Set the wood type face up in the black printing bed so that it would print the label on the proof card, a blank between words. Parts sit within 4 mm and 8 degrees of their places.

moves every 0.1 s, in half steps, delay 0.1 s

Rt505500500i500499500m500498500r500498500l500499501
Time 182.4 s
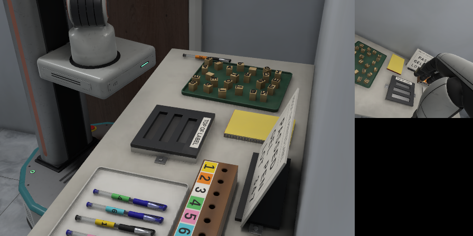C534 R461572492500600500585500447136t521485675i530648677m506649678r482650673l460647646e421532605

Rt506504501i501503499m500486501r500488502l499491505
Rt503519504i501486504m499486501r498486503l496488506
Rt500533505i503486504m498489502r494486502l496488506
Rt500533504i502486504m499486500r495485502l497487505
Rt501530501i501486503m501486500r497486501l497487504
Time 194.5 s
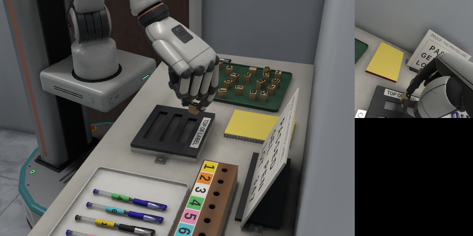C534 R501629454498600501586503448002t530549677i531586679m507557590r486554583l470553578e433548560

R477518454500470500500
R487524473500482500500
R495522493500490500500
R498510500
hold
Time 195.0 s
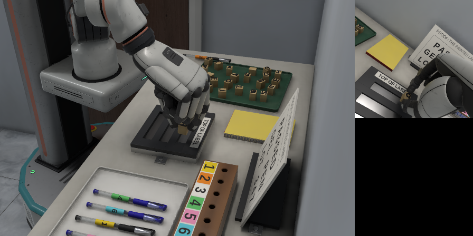C534 R496635443497600501596503471002t530549677i531586679m507557590r486554583l470553578e435555545

hold
hold
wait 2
R500498504
R501498506
hold
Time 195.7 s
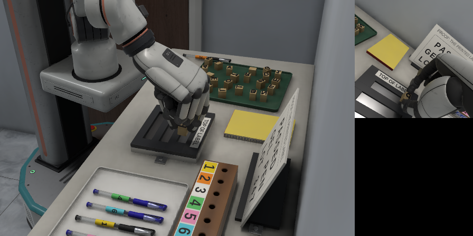C534 R496635443497600501596503471002t530549677i531586679m507557590r486554583l470553578e435555545

hold
hold
R498498502498500496500
R496500502495498494500
R493502505495498494500
R493504505495498494500
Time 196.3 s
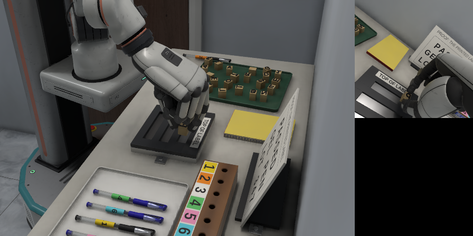C534 R496635443499600499596500471002t530549677i531586679m507557590r486554583l470553578e434554547

R494508503
R498510500
R500508502
R498502502500500498500
R498498502
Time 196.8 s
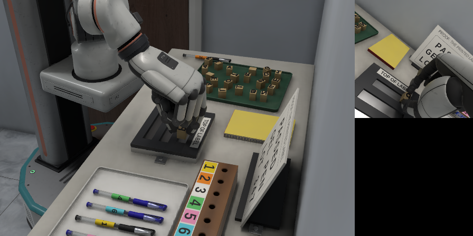C534 R495638444502600497596498472002t530549677i531586679m507557590r486554583l470553578e434553547

hold
hold
R498500500
R496502498
R496504498
R500502500
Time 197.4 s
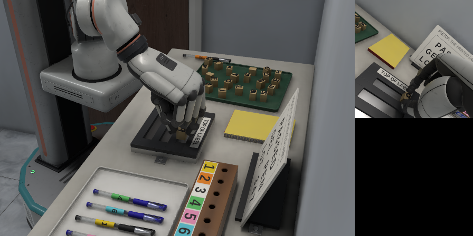C534 R495638443503600497596497472002t530549677i531586679m507557590r486554583l470553578e433553547

R500502502
R500502502
R498504502498500498500
R496504500498500496500
R496504500498500496500
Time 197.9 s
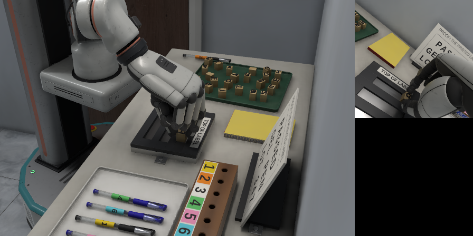C534 R495640443503600497596496472002t530549677i531587679m507557590r486554583l470553578e433553547

hold
R498500502500500498500
R498498502
hold
hold
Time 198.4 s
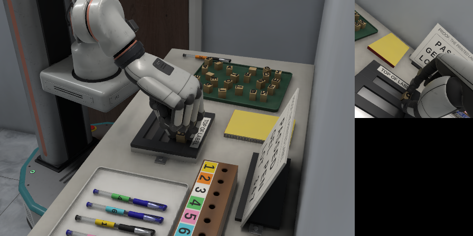C534 R494640443505600496596494472002t530549677i531587679m507557590r486554583l470553578e433553547

Rt502495500i499502499
Rt503492500i498506500
Rt504489499
Rt500496500i499502500
Rt497502500i501497499
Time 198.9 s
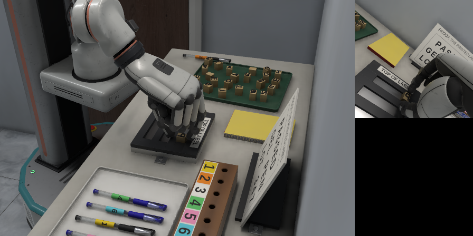C534 R494640443505600496596494472012t533542676i529592679m507557590r486554583l470553578e433553547

Rt496504501
Ri501497500
hold
Rt499501500
hold
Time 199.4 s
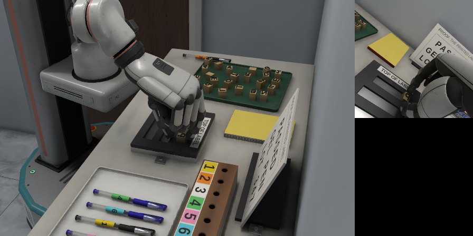C534 R494640443505600496596494472008t529544677i530588678m507557590r486554583l470553578e433553547

hold
R500496502
R500490502
R500476502
R501464506500498500500
R509462529500488500500
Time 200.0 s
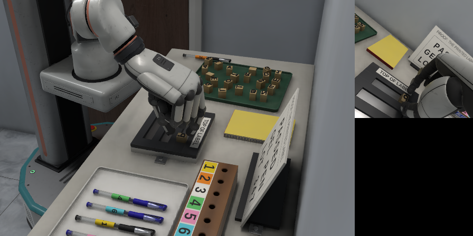C534 R495637443506600496596494472008t529544677i530588678m507557590r486554583l470553578e433553548

R523464558500474500500
R536474584500460500500
R542484602502450500500
R547494609502444500500
R547496607504438500500
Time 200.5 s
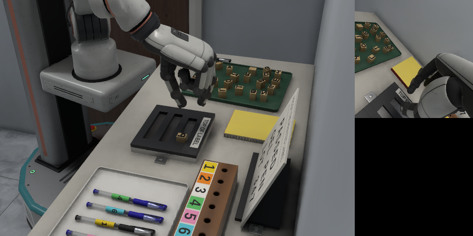C534 R503630463507600497600493505007t529544677i530588678m507557590r486554583l470553578e433550554

R547500609506434501500
R547500611506432501500
R547500611504430500500
R547500609504430500500
R549500609506432501500
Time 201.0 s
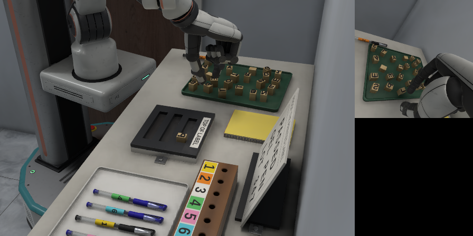C534 R516630493507600501577494563007t529544677i530588678m507557590r486554583l470553578e439550556

R547502607506436503500
R546504603506442503500
R543506598504450502500
R536512584504460502500
R528516569504470502500
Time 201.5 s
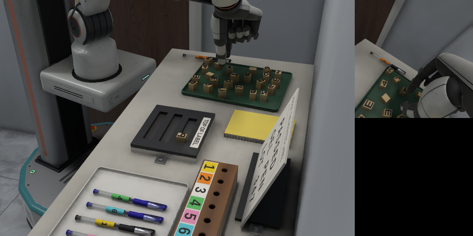C534 R528631521503600505534494594007t529544677i530588678m507557590r486554583l470553578e449552558

R519520546504480500500
R511522529504486500500
R504514514502492500500
hold
hold
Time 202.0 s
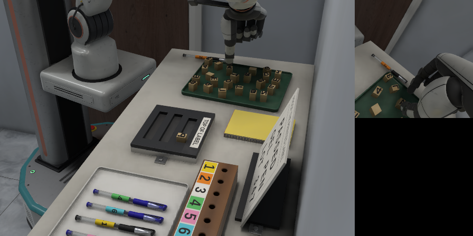C534 R532636530501600507519493598007t529544677i530588678m507557590r486554583l470553578e454554559

hold
hold
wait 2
R496500498
hold
hold
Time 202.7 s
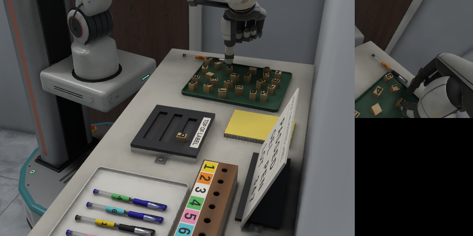C534 R532636530502600508519492598007t529544677i530588678m507557590r486554583l470553578e454554559

hold
R500512498
R500526498502500498500
R498530498
R498522498
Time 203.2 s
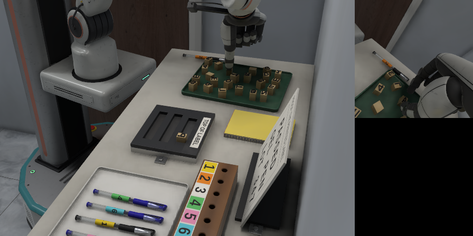C534 R532640529502600508519491598007t529544677i530588678m507557590r486554583l470553578e455554558

R498514500
R498508500
R498504502
R498502502
hold
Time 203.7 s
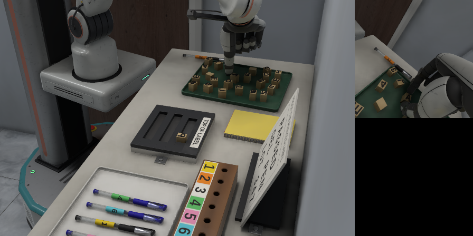C534 R532643529502600509519491598007t529544677i530588678m507557590r486554583l470553578e455555558

hold
Rt500504500i500497500
hold
Ri500497500
Ri500497500
Rt499502499i500496499
Rt499503499i500495498
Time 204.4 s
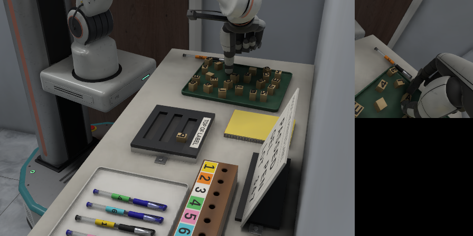C534 R532644529502600508519491598004t529546677i530586679m507557590r486554583l470553578e455555558

Rt499504499
Rt500506499i499496498
Rt502507499i499496499
hold
hold
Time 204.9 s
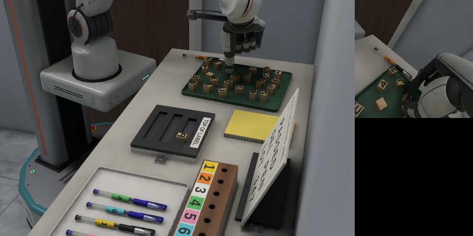C534 R532644529502600508519491598003t528547677i529584678m507557590r486554583l470553578e455555558

hold
R498480500
R496460496
R490444483500510500500
R482438462498526500500
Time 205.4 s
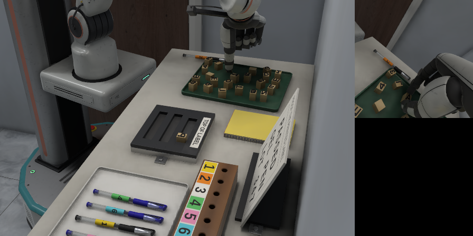C534 R532640529503600508519491598002t529548677i529585678m507557590r486554583l470553578e455554558

R466452431498542500500
R455468405498554500500
R449486393498562500500
R449492389498568500500
R449498391498572502500
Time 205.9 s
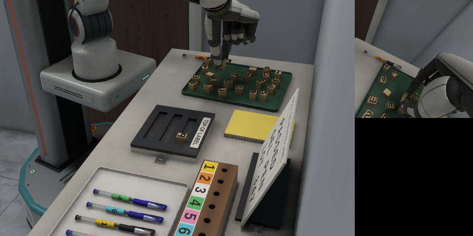C534 R523629508504600506557493582002t529548677i529585678m507557590r486554583l470553578e445551557

R449500389496576502500
R449500391494576501500
R449500391494574503500
R449500389494574503500
R451502391494568503500
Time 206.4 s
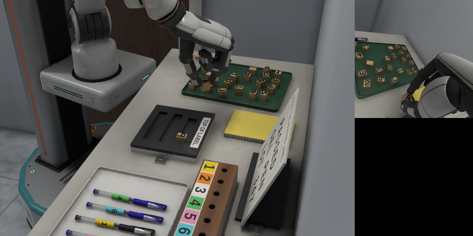C534 R509629478504600503597495525002t529548677i529585678m507557590r486554583l470553578e436550556

R454506399494560503500
R459512408494550503500
R470524429494536501500
R480534452496524500500
R489536477496514500500
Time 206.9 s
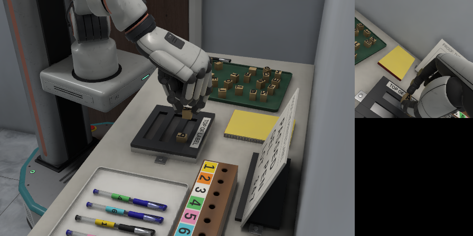C534 R498632452503600500597498474002t529548677i529585678m507557590r486554583l470553578e433551552

R497530494
R500518502
hold
hold
hold
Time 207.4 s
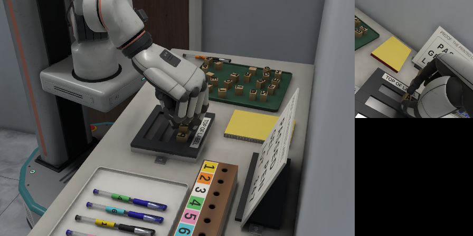C534 R497638448502600499595497468002t529548677i529585678m507557590r486554583l470553578e433551551

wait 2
R500498502
R500498504
hold
R500498502
hold
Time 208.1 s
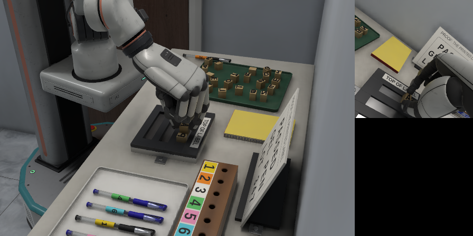C534 R497638448502600499595497468002t529548677i529585678m507557590r486554583l470553578e433551552

hold
R498500498500498502500
R497502494500496504500
R499504494
R500502498500498500500
R500500500
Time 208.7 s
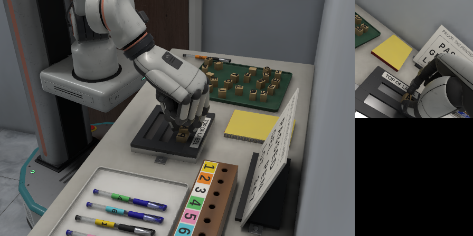C534 R497639447500600499595499470002t529548677i529585678m507557590r486554583l470553578e434552550

R500502502
R498504502500500498500
R496504502498500496500
R496506500498500496500t499500499i501499500
R498504500500500496500
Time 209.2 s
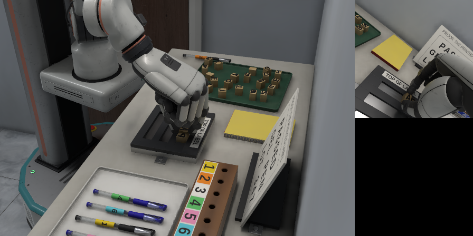C534 R497640447503600498595497470002t529548677i529585678m507557590r486554583l470553578e434552550

Ri501498499
Ri500497499
Rt500503500i500496499
Rt502504500i499496499
Rt503497500i500503500
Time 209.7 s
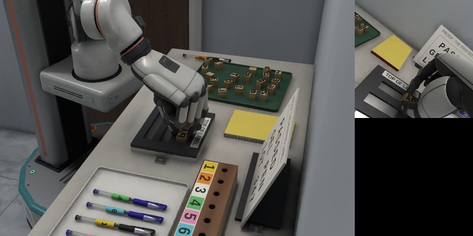C534 R497641447504600498595496470003t528546677i531584678m507557590r486554583l470553578e433552549

Rt505495499i500505500
Rt505493498i501506500
Rt501498499i500502500
Rt497501500i500499500
Rt496503501i499498500
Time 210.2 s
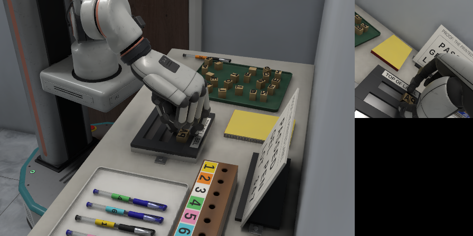C534 R497641447504600498595496470011t533541676i531589678m507557590r486554583l470553578e433552549

Rt497503501
Rt498502501
hold
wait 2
R498494502
R498490502
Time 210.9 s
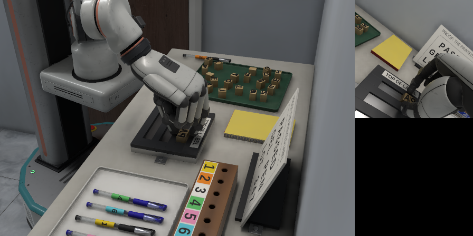C534 R497641447504600498595496470007t529544677i530588678m507557590r486554583l470553578e433552549

R500478502
R503468506500502500500
R515462524500508500500
R532464547500518500500
R548472569498526498500
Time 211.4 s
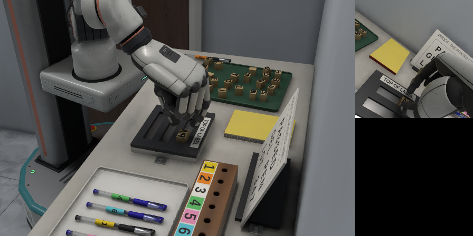C534 R498635449504600498595496468007t529544677i530588678m507557590r486554583l470553578e433551553

R558482584498532498500
R565492591500532498500
R565496593500530498500
R563498589500526500500
R560496586498522500500
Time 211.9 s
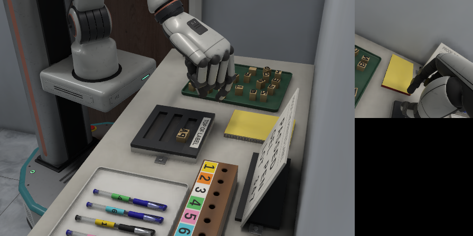C534 R514631471504600497582494443007t529544677i530588678m507557590r486554583l470553578e430544575

R562498583500520498500
R560498584500520498500
R560500584502518498500
R560498586500518498500
R560500584500520500500
